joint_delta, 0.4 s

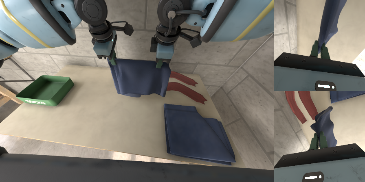R joints 142 22 -98 96 -85 85 -13, 541 -74 299, 33 -2 -94, -94 8 -33, 8. L joints 130 31 -84 98 86 -93 -28, 558 126 299, 34 -3 -94, -94 7 -34, 10. Torso joints 415. Base. Head 3 49. Camera 188 4 519, 66 3 -75, 5 -100 0

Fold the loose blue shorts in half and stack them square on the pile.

R503506500511497499506498 L502499500504500497504496 B483480481 E500500
